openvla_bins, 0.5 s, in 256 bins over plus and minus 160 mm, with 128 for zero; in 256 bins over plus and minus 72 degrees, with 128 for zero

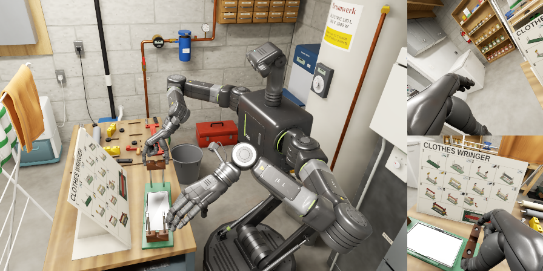R -194 108 1188, 4 99 11, -99 5 -12, 49, tips 15 3 124, 15 89 126, 7 45 63, -10 43 56, -22 42 51. L -44 219 787, -32 89 34, 77 3 64, 96, tips 15 12 123, 21 -106 124, 4 -106 125, -13 -107 122, -28 -104 102. Base. Camera 881, 3 -84 -54

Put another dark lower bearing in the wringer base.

126 180 162 128 128 128 90 128 128 128 128 128 128 128 128 128 128 128 128 128 128 128 128 128 128 128 128 128 255 128 128 128 128 128 128 128 128 128 128 128 128 128 128 128 128 128 128
